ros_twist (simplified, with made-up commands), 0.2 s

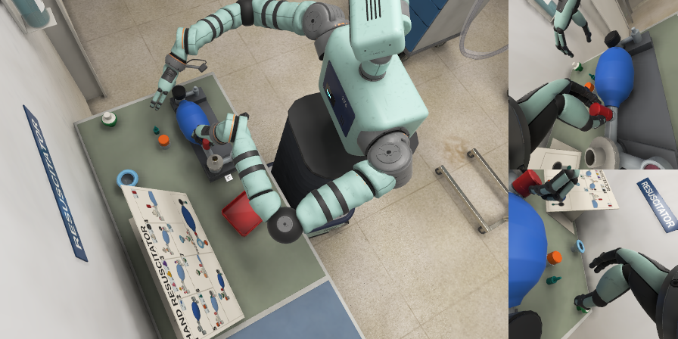R 584 -223 137, 43 2 -90, 56 78 28, 57, tips 12 5 104, 20 74 105, 5 74 105. L 478 -57 103, -1 1 -100, -77 63 1, 18, tips 12 -24 104, 20 -54 106, 5 -54 105. Base. Camera 575 465 1156, -19 -34 -92, -95 30 8

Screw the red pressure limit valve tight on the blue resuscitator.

right_twist: {linear: {x: 0.000, y: 0.002, z: 0.000}, angular: {x: 0.00, y: 0.00, z: 0.00}}
right_gripper: {position: 0.057}
right_thumb: {thumb_x: 0.000, thumb_y: 0.000, thumb_z: 0.000}
right_index: {index_x: 0.000, index_y: 0.000, index_z: 0.000}
right_middle: {middle_x: 0.000, middle_y: 0.000, middle_z: 0.000}
left_twist: {linear: {x: 0.000, y: 0.002, z: 0.004}, angular: {x: 0.03, y: -0.01, z: -2.10}}
left_gripper: {position: 0.002}
left_thumb: {thumb_x: -0.002, thumb_y: -0.008, thumb_z: -0.005}
left_index: {index_x: 0.000, index_y: 0.004, index_z: -0.005}
left_middle: {middle_x: 0.000, middle_y: 0.000, middle_z: 0.000}
cmd_vel: {linear: {x: 0.000, y: 0.000}, angular: {z: 0.00}}
